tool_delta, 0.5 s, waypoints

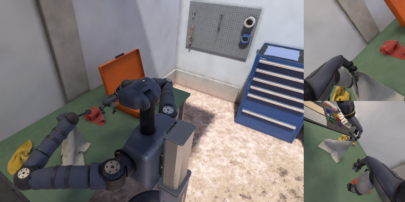R -272 811 1013, -13 99 -2, -97 -13 -18, 44, tips 15 18 124, 24 77 125, 6 76 126, -10 41 66, -22 39 60. L -487 810 895, -20 95 24, 61 31 -73, 2, tips 14 -39 124, 23 -56 125, 6 -55 125, -11 -43 56, -22 -42 51. Base. Camera 1803, 0 58 82, 100 -1 0

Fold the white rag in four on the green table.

R498502538506500500500t500500500i500499500m500500500r500500500l500500500 L520461564497500498498t502491497i499504499m500504498r500500500l501501501 B500500500
